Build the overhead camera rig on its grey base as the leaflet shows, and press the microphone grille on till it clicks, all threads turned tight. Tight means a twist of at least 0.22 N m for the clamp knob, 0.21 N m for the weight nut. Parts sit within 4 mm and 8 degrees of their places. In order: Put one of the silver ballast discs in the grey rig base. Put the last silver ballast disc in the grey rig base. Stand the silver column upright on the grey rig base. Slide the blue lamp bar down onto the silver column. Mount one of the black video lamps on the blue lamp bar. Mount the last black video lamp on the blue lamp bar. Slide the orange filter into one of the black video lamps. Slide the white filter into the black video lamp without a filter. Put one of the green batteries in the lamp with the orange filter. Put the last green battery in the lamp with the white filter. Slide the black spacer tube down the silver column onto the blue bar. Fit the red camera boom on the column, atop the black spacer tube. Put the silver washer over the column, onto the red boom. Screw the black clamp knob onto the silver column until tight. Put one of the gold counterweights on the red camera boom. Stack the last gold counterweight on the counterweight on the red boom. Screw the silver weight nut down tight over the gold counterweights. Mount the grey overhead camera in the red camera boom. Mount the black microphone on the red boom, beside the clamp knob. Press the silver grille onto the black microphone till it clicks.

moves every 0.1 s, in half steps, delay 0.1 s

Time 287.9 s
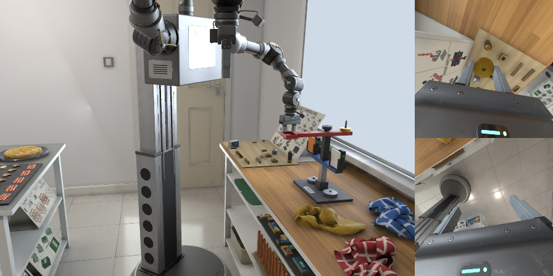C515 R514522493500600500498500400110e453434503 L614622702500600500411500454042e590512743

L537450394500460500500
L536450398500460500500
L536448398500462500500
L536446398500462500500e541482417
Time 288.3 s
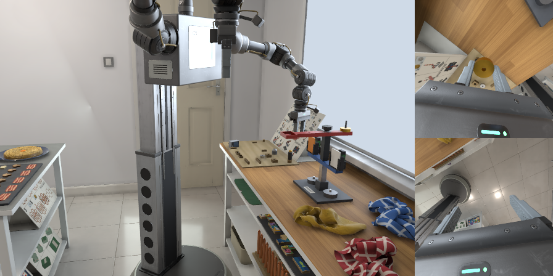C515 R514522493500600500498500400110e453434503 L620613684500600500425500434042e597512732

L536444398500462500500e537478416
L535442400500460500500e534478412
L535440400500462500500e531474411
L534440403500464500500e528460406
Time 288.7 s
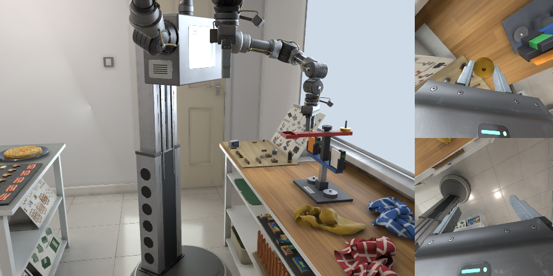C515 R514522493500600500498500400110e454434503 L627602663500600500446500416042e604509716

L534438402500466500500e522442401
L534436403500466500500e520434394
L534436402500468500500e508436393
L534434403501470498500e501448394
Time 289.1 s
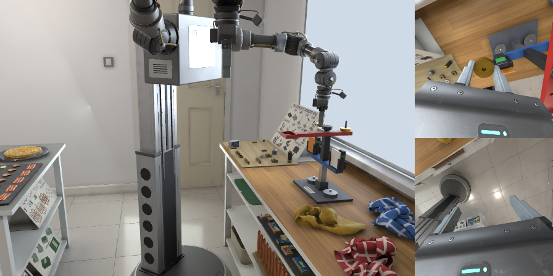C515 R514522493500600500498500400110e453434503 L635588641499600500470500405042e609495690

L533432405501472498500e492454393
L532436407500476500500e488460393
L532442412500482500500e479464389
L526454426e476474401
